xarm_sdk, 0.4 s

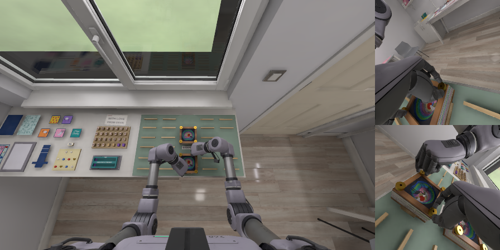R 340 -56 77, -1 4 -100, -5 100 4, 4, tips 12 33 123, 22 61 125, 5 44 67, -11 40 59, -27 38 54. L 237 46 77, -3 -3 -100, 72 70 -4, 7, tips 14 -32 124, 22 -62 125, 5 -45 64, -12 -43 57, -28 -40 52. Base. Head 0 69. Camera 216 0 924, 36 0 -93, 0 -100 0
right.set_servo_cartesian([339.6, -55.7, 77.1, 177.7, -0.2, -176.8])
right.set_gripper_position(37)
right.move_thumb(12.1, 33.0, 122.9)
right.move_index(21.7, 60.5, 125.1)
right.move_middle(5.0, 43.8, 66.7)
right.move_ring(-11.5, 40.3, 58.6)
right.move_little(-27.2, 37.8, 54.0)
left.set_servo_cartesian([236.5, 45.5, 76.6, -177.7, 0.2, 134.3])
left.set_gripper_position(60)
left.move_thumb(14.3, -31.7, 124.3)
left.move_index(21.8, -62.2, 125.4)
left.move_middle(5.0, -44.8, 63.9)
left.move_ring(-11.7, -42.5, 56.8)
left.move_little(-27.6, -39.7, 51.8)
base.move(0.0, 0.0, 0.0)
head.move(0.1, 68.7)

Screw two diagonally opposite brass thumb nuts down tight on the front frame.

right.set_servo_cartesian([336.5, -58.0, 76.0, 178.0, -0.1, -216.7])
right.set_gripper_position(0)
right.move_thumb(16.2, 41.5, 120.7)
right.move_index(21.3, 48.2, 120.6)
right.move_middle(5.0, 44.8, 62.8)
right.move_ring(-11.5, 41.3, 56.6)
right.move_little(-27.2, 38.8, 52.0)
left.set_servo_cartesian([235.6, 46.3, 75.9, -177.8, 0.1, 134.4])
left.set_gripper_position(0)
left.move_thumb(17.3, -39.6, 122.2)
left.move_index(20.8, -54.2, 123.2)
left.move_middle(5.0, -44.6, 63.3)
left.move_ring(-11.6, -42.6, 56.7)
left.move_little(-27.4, -39.8, 51.8)
base.move(0.1, -0.1, 0.0)
head.move(0.0, 68.6)
